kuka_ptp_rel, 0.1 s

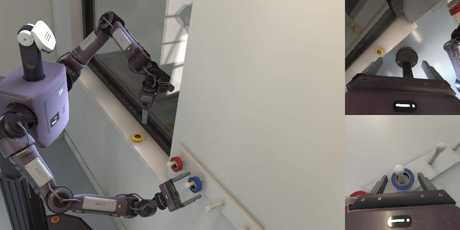R joints 41 17 -59 53 50 28 91, 739 -125 213, 76 28 58, 59 -67 -45, 85. L joints 144 23 -127 96 -75 47 152, 487 141 315, 0 0 -100, 0 -100 0, 110. Torso joints 870. Camera 716 -993 1146, -9 81 -58, 98 19 11

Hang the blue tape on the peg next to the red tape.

R: PTP_REL {A1 -0.13, A2 0.35, A3 -0.04, A4 0.50, A5 0.01, A6 -0.16, A7 -0.03}
